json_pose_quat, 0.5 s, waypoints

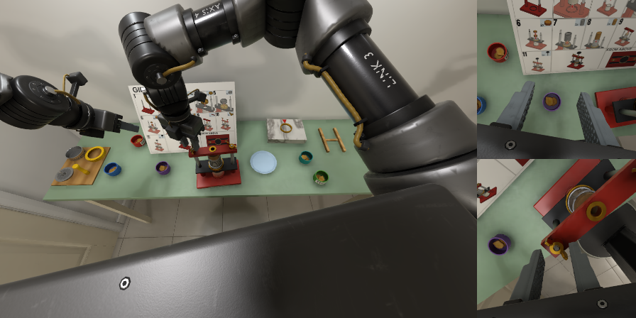R 451 70 234, 0 0 -100, -58 -81 0, 31. L 529 255 278, 48 -22 -85, -42 -91 0, 53. Base. Camera 117 -15 648, 51 -11 -85, -21 -98 0
{"right": {"position": [0.451, 0.070, 0.234], "rotation": [0.001, -0.952, 0.306, 0.001], "gripper": 0.031}, "left": {"position": [0.529, 0.255, 0.278], "rotation": [0.059, 0.939, -0.208, 0.269], "gripper": 0.053}, "base": [0.000, 0.000, 0.000]}

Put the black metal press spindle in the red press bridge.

{"right": {"position": [0.450, 0.070, 0.256]}}
